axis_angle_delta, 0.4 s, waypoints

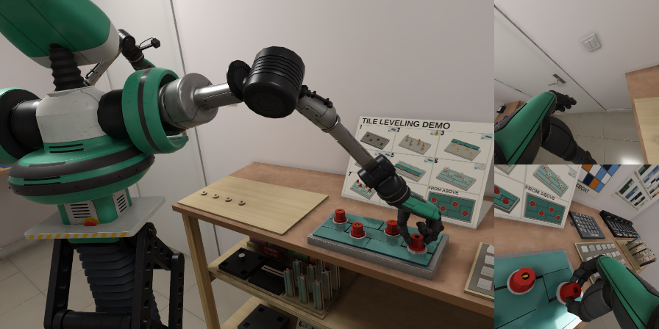R 66 -772 917, -1 1 -100, 19 -98 -1, 25, tips 15 27 124, 24 67 125, 7 67 125, -9 40 66, -21 39 60. L 547 60 1295, 0 0 -100, -100 0 0, 96, tips 15 12 123, 21 -106 124, 4 -106 125, -13 -107 122, -28 -104 102. Base. Camera -705 -554 1412, 92 21 -33, 18 -97 -13

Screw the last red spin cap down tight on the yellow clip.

right position: -0.1 0.0 -0.1; rotation: -0.03 -0.01 -1.00 14.3; gripper: 0.7; thumb: 0.1 0.9 -0.2; index: -0.1 -0.6 -0.1; middle: 0.0 -0.5 -0.1; ring: 0.0 0.0 -0.1; little: -0.1 0.0 -0.1
left position: 0.0 0.0 0.0; rotation: 0.62 -0.08 0.78 0.1
base: 0.0 0.0 0.0
